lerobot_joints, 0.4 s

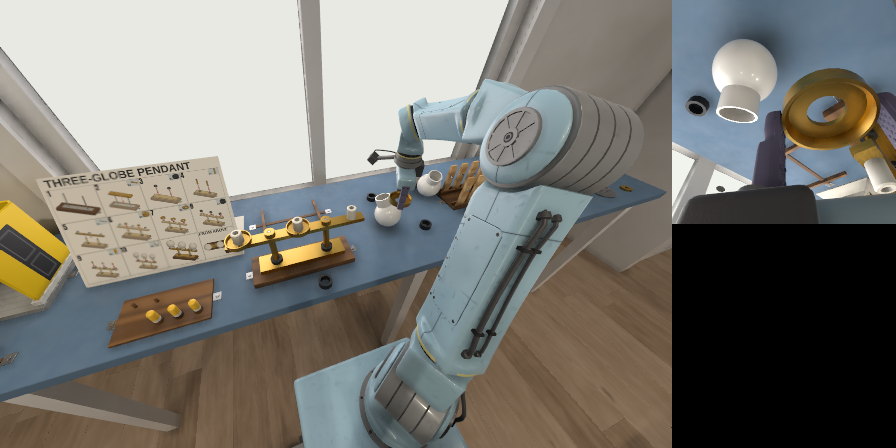R joints 60 20 46 98 -38 81 86, 473 -190 1046, 0 0 -100, -88 48 0, 61. Torso joints 437. Base. Camera 18 159 1429, 69 -23 -69, -32 -95 0
{"j1.pos": 60.3, "j2.pos": 19.6, "j3.pos": 46.4, "j4.pos": 98.3, "j5.pos": -38.2, "j6.pos": 80.9, "j7.pos": 85.7, "grip.pos": 85, "t1.pos": 436.7, "forward.pos": 0.0, "left.pos": 0.0, "turn_left.pos": 0.0}

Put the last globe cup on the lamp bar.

{"j1.pos": 51.2, "j2.pos": 14.3, "j3.pos": 48.6, "j4.pos": 101.0, "j5.pos": -35.1, "j6.pos": 82.5, "j7.pos": 101.5, "grip.pos": 59, "t1.pos": 436.4, "forward.pos": 0.0, "left.pos": 0.2, "turn_left.pos": 0.0}
